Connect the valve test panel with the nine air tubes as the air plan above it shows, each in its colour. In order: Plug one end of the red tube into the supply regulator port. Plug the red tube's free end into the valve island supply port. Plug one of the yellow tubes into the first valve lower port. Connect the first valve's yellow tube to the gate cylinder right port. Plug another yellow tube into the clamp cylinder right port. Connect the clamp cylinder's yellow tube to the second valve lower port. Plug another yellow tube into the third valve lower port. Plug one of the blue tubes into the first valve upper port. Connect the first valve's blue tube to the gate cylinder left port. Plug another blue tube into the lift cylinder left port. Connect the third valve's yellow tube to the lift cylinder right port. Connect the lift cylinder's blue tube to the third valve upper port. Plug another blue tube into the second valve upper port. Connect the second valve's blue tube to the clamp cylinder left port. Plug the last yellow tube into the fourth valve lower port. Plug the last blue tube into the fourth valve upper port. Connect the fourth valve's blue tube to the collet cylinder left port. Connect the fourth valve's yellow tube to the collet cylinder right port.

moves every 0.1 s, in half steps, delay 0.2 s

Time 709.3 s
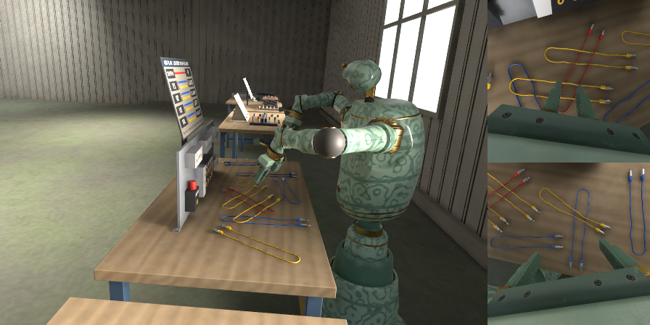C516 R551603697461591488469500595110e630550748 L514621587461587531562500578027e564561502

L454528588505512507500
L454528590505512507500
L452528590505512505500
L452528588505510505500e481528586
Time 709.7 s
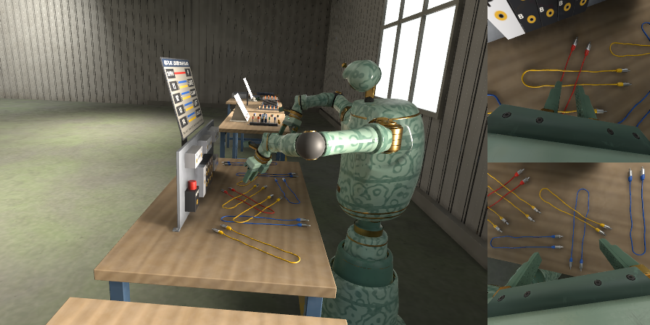C516 R551603697461591488469500595110e630550748 L504628607461585537569500573027e553567519

L453530586505510505500e487528589
L455528584505510505500e490530592
L459526577505510505500
L467516558505508505500
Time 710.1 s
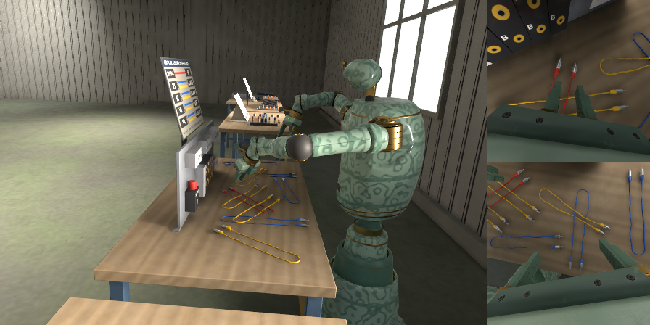C516 R551603697461591488469500595110e630549748 L493635626463583542575499567027e548574538

L480510537503504505500
L491502514
L497498503
hold
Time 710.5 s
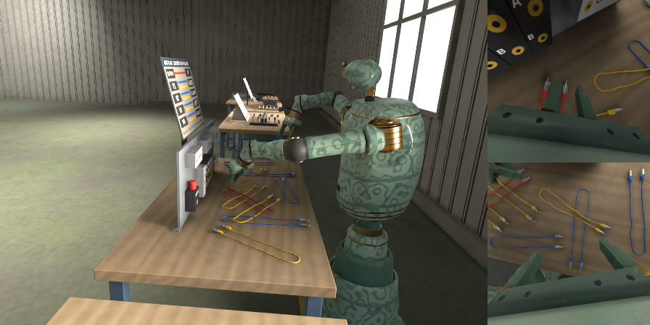C516 R551603697461591487469500595110e630550748 L488639638463581546578500563027e548580554

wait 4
L500498498
hold
hold
hold
L500508498
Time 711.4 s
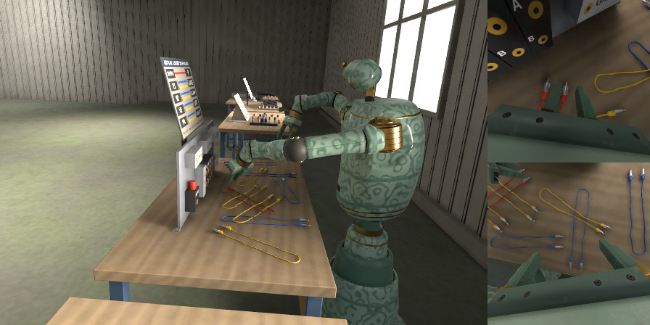C516 R551603697461591487469500595110e630550748 L487638638463580546578500563027e548580554

L500520498498500498500
L500532498498498498500
L500540498498498500500
L500538498
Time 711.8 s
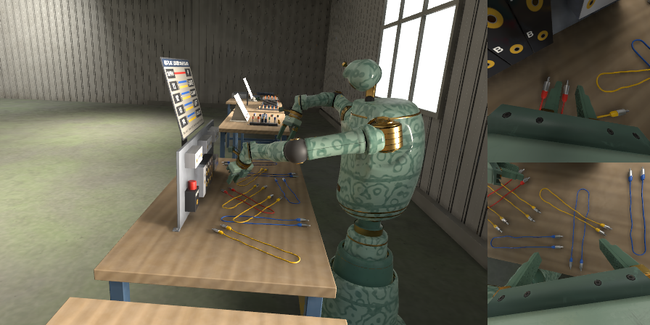C516 R551603697461591487469500595110e630550748 L487641637463581545577500563027e549581555

L500530498
L500522498
L502514500
L502508500
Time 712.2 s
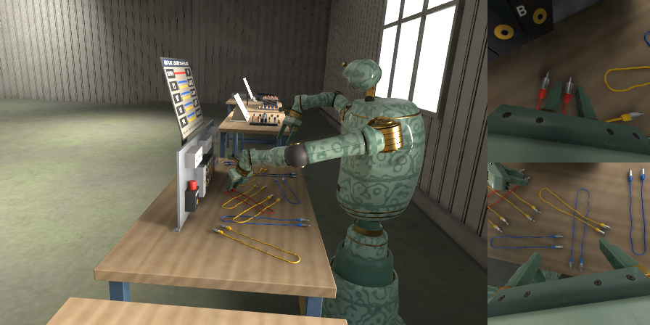C516 R551603697461591487469500595110e630550748 L487649637463582545577500564027e550585557

hold
hold
L502508500498500498473
hold
L502508500
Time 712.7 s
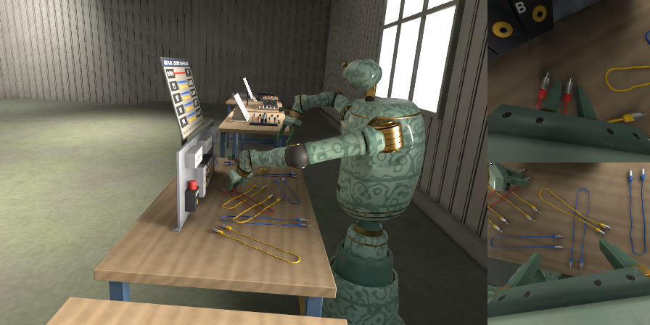C516 R551603697461591487469500595110e630550748 L487650637462581545577500564027e550586557

hold
L502504500
L502496500
L502476498500498500500
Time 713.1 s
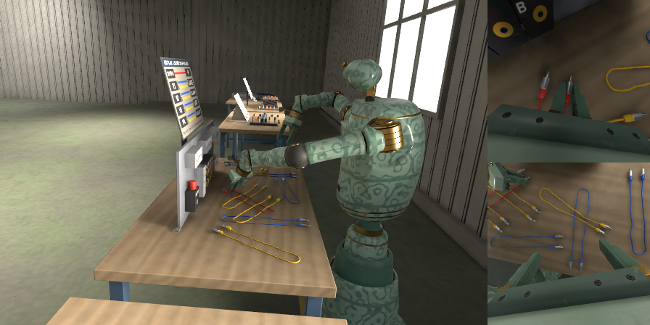C516 R551603697461591487469500595110e630550748 L487650637463581544577500564013e550586557

L499452494502496500500
L498436481502492500500e488456469
L493426466500484500500
L489430446500478500500
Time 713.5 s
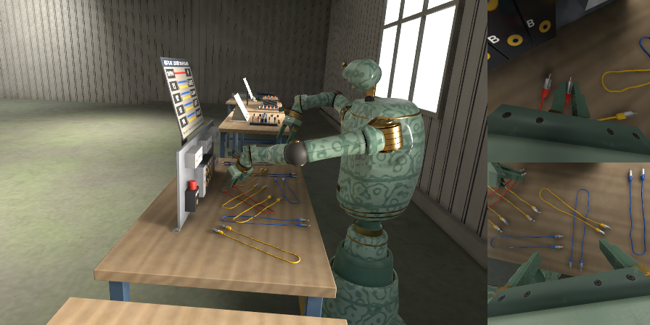C516 R551603697461591487469500595110e630550748 L487643636462581544575500566013e549583555

L489446430500474500500
L486466413500474500500
L483486400500474500500
L480496393500472500500
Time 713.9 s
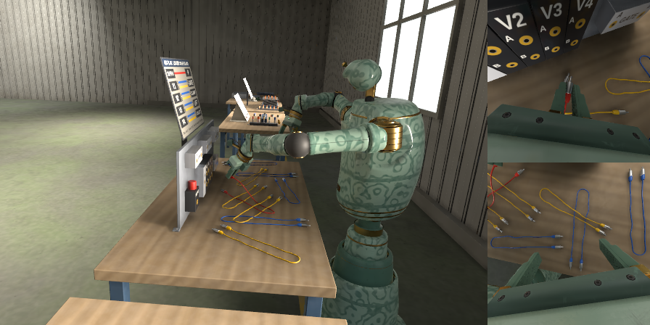C516 R551603697461591487469500595110e630550748 L485630623454581537563500578013e547573544

L482500394500472500500e516488434
L484500394500472500500e518488438
L482500394500472502500e521494441
L483500392500472502500e523496444
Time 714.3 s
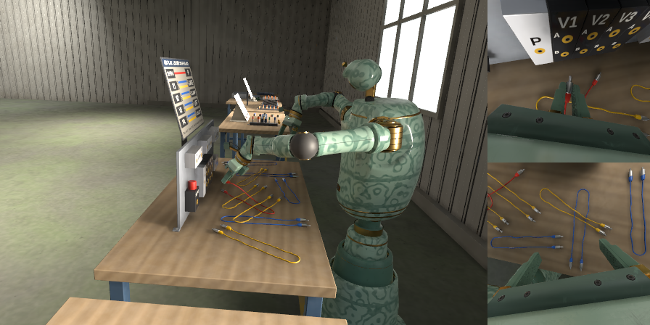C516 R551603697461591487469500595110e630550748 L481629603448580528548500588013e550570529

L482500394500472500500e524496448
L482502396500474500500e522498454
L483504400500474500500e521500460
L483512417500476502500e516504473
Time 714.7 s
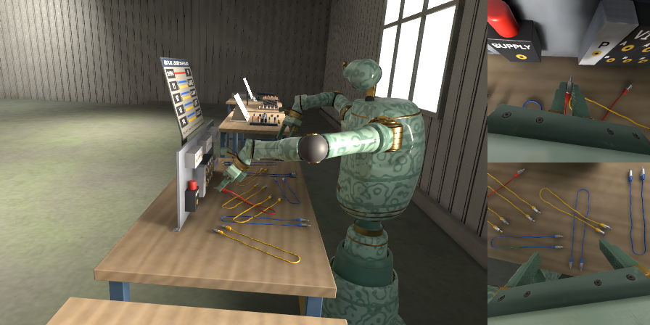C516 R551603697461591487469500595110e630550748 L476629576442580516525500597013e555569516

L482522443500480502500
L480522469500486500500
L484518490
L490510498
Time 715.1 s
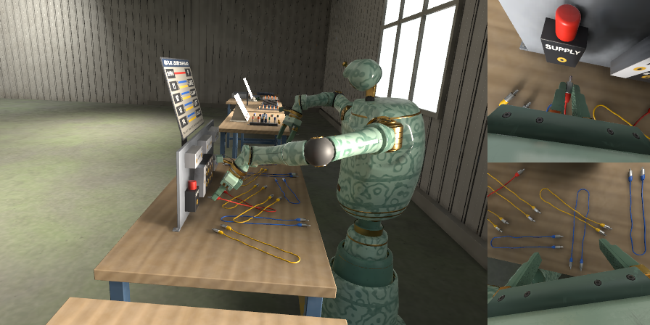C516 R551603697461591487469500595110e630550748 L472632560440579506509500600013e558570510

hold
hold
hold
hold
hold
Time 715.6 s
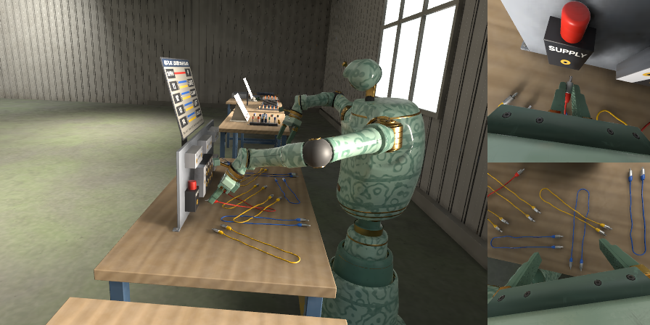C516 R551603697461591487469500595110e630550748 L470634559440580505508500600013e557572512

L493500494
L486500487
L483500486498500498500
L481498486
L479498491
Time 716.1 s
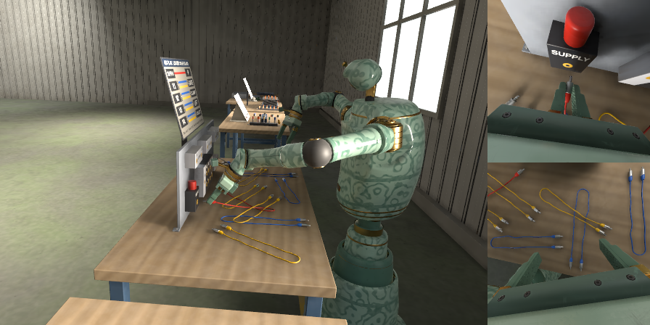C516 R551603697461591487469500595110e630550748 L468635558440580505508500600013e557572512

L480498496
L484498500
L487500501
L493500503
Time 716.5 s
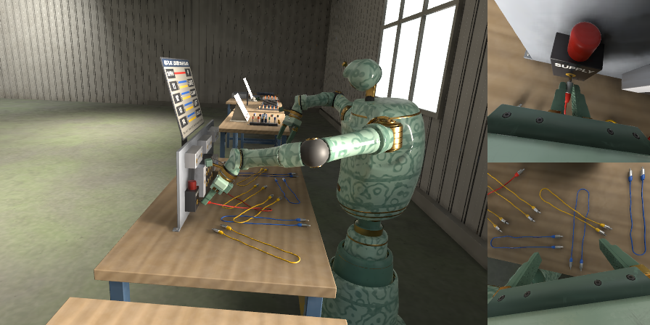C516 R551603697461591487469500595110e630550748 L464634556441580504508500600013e556572515

hold
hold
L492500500
L487500501
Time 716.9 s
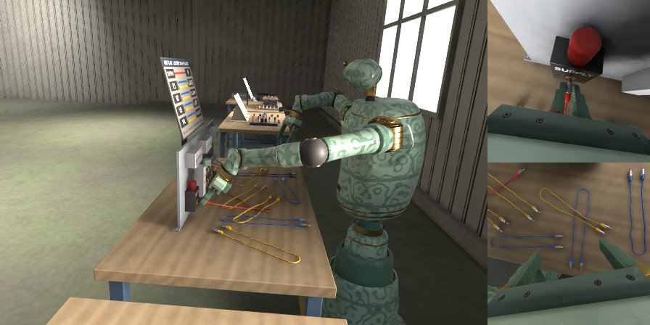C516 R551603697461591487469500595110e630550748 L463634556441581504508500600013e555573517

L483500502
L481500502
L479500502
L483500502
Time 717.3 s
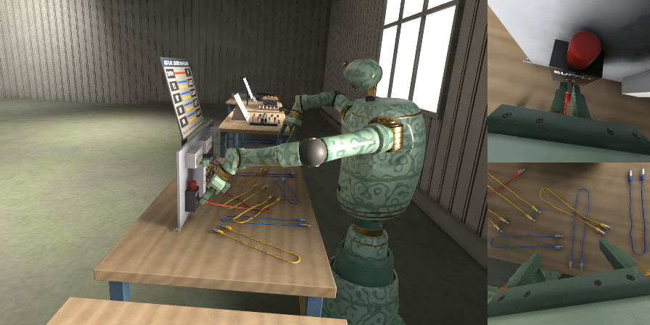C516 R552603697461591487469500595110e630550748 L461634556442581504508500600013e554573518

L494500501
L500500500
L502498500
hold
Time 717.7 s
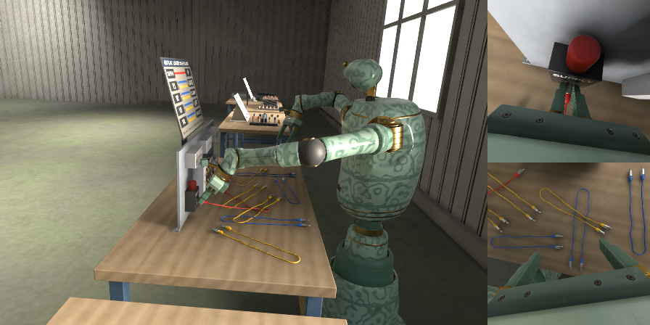C516 R552603697461591487469500595110e630550748 L461634556442581504508500600013e554573519

hold
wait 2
L502498502500500500512
hold
hold
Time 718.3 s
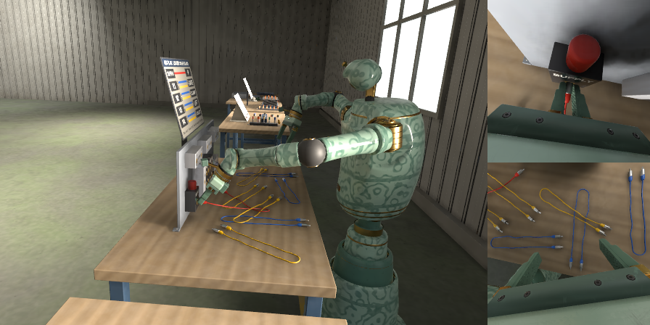C516 R551603697461591487469500595110e630550748 L461634556441581504508500600013e554573519

L500500498
L505496497
L511490498
L521478498
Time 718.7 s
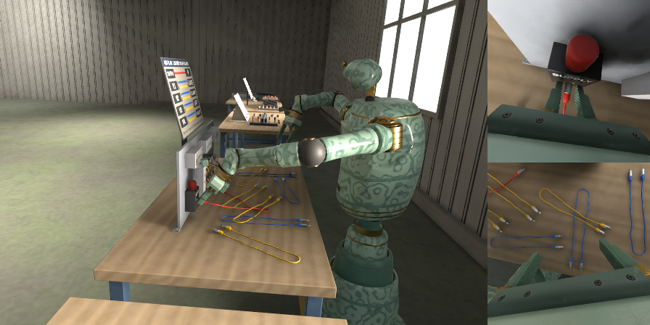C516 R551603697461591487469500595110e630550748 L461634556441581504508500600025e554573519

L531468499
L534464514500506500500
L533472536500512500500e505478487
L527484563500520498500e494484507
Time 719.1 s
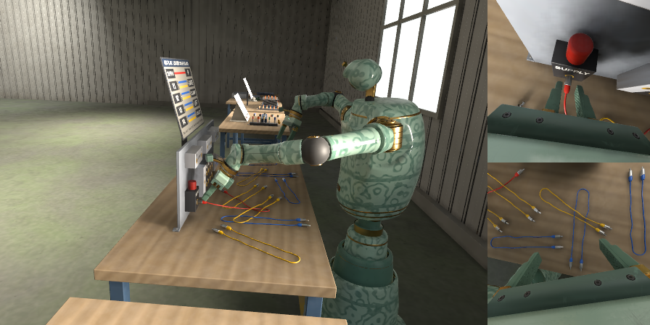C516 R551603697461591487469500595110e630550748 L466629557441580504508501600025e556571514

L522494589500528498500
L516500604502532500500
L515504610502534500500
L517504608500534500500
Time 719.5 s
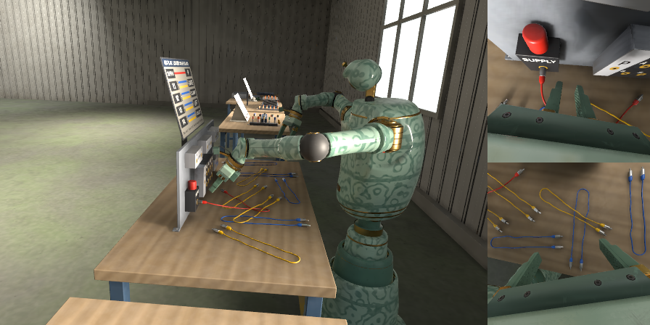C516 R551603697461591487469500595110e630550748 L471626572443581515525500597025e555568515

L517504610500534500500
L517504610502534500503e481506559
L517504608502534502500
L518504606502534502500
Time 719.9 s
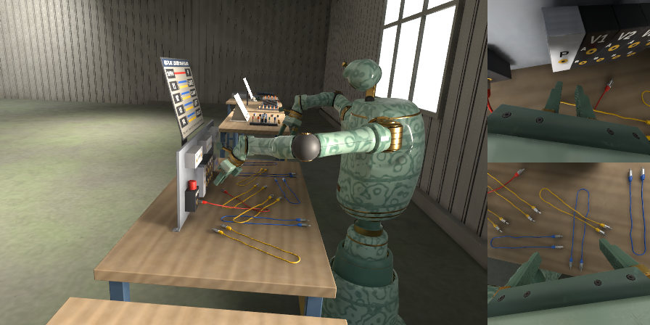C516 R551603697461591487469500595110e630550748 L474627597449581529549500587025e551571526

L517512602502534500500
L515522589500532500500
L514538568500530500500
L508540547502524502500
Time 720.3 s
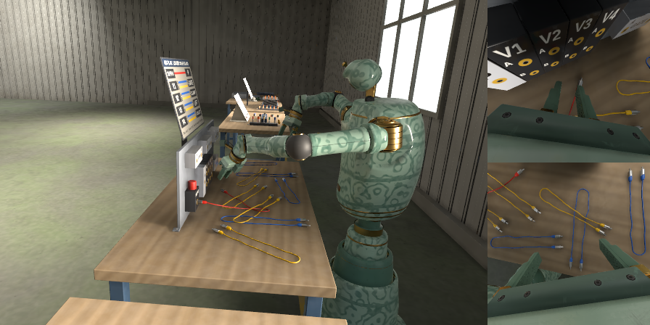C516 R551603697461591487469500595110e630550748 L478630620458580542570500571028e548574540

L505532526502514502500
L504520511500508500500
L503508503
hold
